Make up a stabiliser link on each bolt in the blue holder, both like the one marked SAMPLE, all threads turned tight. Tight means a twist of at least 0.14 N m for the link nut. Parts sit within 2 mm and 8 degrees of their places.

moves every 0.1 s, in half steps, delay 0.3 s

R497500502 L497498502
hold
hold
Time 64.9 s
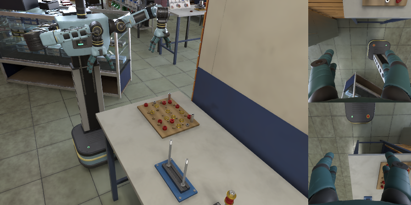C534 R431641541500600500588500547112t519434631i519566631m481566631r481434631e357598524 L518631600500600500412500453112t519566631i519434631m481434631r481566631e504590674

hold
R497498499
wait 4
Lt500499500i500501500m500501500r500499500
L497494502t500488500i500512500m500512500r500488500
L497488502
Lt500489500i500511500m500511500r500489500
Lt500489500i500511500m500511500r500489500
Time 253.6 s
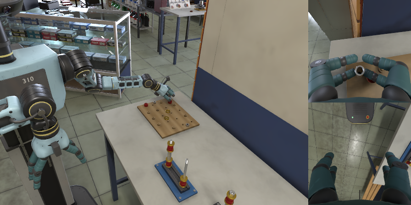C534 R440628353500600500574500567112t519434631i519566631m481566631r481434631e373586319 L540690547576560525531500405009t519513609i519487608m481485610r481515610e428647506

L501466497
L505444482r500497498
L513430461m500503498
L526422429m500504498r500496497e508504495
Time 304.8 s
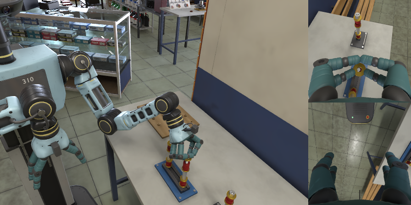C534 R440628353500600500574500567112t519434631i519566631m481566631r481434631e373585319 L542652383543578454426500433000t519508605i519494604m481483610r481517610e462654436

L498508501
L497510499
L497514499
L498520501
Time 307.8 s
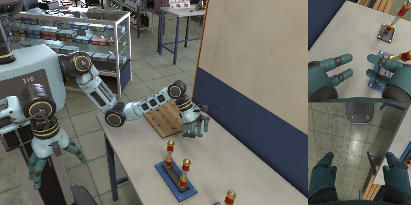C534 R440628353500600500574500567112t519434631i519566631m481566631r481434631e373585319 L561659425551578462441499419027t519522609i519479609m481479609r481522609e466654452

L512570663502470499500
L498574660502472499500
L487574651502474499500
L478572637502476499500
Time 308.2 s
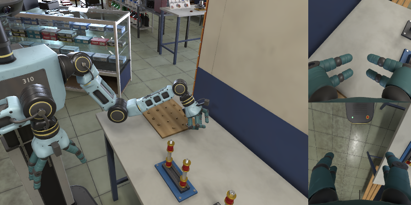C534 R440628353500600500574500567112t519434631i519566631m481566631r481434631e373585319 L567668447555578469453499412027t519522609i519479609m481479609r481522609e466655458

L473566617502480499500
L473560595502484499500
L477552569503488501500
L481542545503492501500
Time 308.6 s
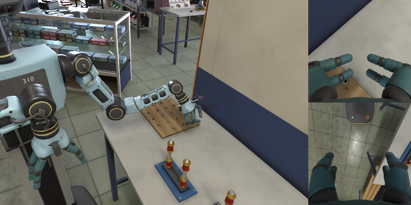C534 R440628353500600500574500567112t519434631i519566631m481566631r481434631e373585319 L565679470559577477465499406027t519522609i519479609m481479609r481522609e462657465

L487526525
L493514512
hold
hold
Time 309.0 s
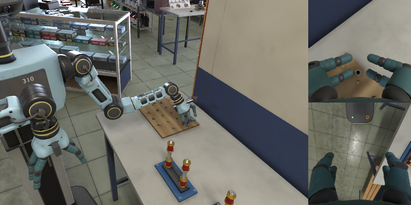C534 R440628353500600500574500567112t519434631i519566631m481566631r481434631e373585319 L562688481560578481470500404027t519522609i519479609m481479609r481522609e458659468

hold
L496508500
L494520499
L496530498
L497534499
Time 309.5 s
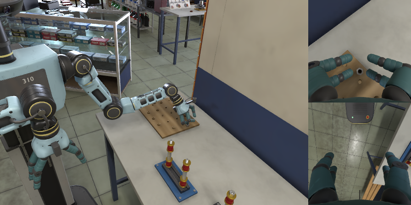C534 R440628353500600500574500567112t519434631i519566631m481566631r481434631e373585319 L562689482560578482471500404027t519522609i519479609m481479609r481522609e457659468

L497530499
L497522499
hold
hold
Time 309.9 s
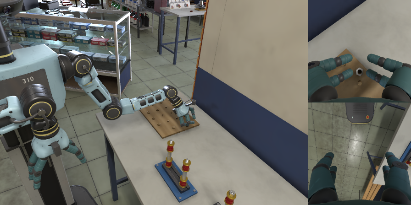C534 R440628353500600500574500567112t519434631i519566631m481566631r481434631e373585319 L562693482560578482471500404027t519522609i519479609m481479609r481522609e456659468

hold
Lt500495500i500505500m500505500r500495500
L498500501
Lt500495500i500505500m500505500r500495500
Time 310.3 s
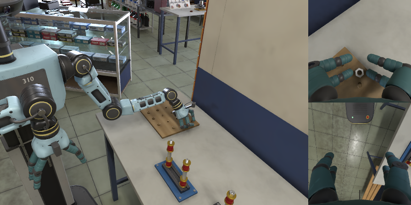C534 R440628353500600500574500567112t519434631i519566631m481566631r481434631e373585319 L562696482560578482471500404027t519522609i519479609m481479609r481522609e456660468

Lt500496500i500504500m500504500r500495500
Lt500497498i500504498m500505498r500496498
Lt500494495i500509494m500510494r500491494
Lt500493495i500510493m500511492r500490493
